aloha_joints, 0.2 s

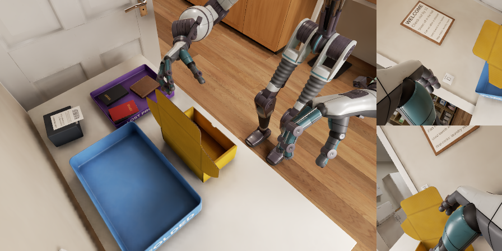R joints 31 35 -18 118 55 -34 50, 679 -80 222, 21 89 -40, 96 -11 25, 106, tips 21 -4 154, 30 121 155, 6 123 154. L joints 47 75 -23 125 37 -40 17, 709 365 365, 67 15 -73, -67 56 -50, 87, tips 22 -4 153, 30 -112 155, 6 -112 154. Torso joints 509. Base. Camera 1051 423 834, -35 -47 -81, -77 63 -4
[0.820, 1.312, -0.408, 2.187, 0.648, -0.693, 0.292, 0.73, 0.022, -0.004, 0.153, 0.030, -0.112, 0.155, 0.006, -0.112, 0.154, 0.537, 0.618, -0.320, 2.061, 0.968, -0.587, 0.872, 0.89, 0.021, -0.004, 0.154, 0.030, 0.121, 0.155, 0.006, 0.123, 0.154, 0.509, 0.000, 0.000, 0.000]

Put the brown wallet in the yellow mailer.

[0.825, 1.311, -0.414, 2.188, 0.678, -0.716, 0.302, 0.57, 0.022, -0.015, 0.153, 0.030, -0.101, 0.155, 0.006, -0.101, 0.154, 0.666, 0.749, -0.442, 2.023, 1.109, -0.606, 0.640, 0.87, 0.021, 0.001, 0.155, 0.030, 0.117, 0.156, 0.006, 0.120, 0.154, 0.509, 0.000, 0.000, 0.000]
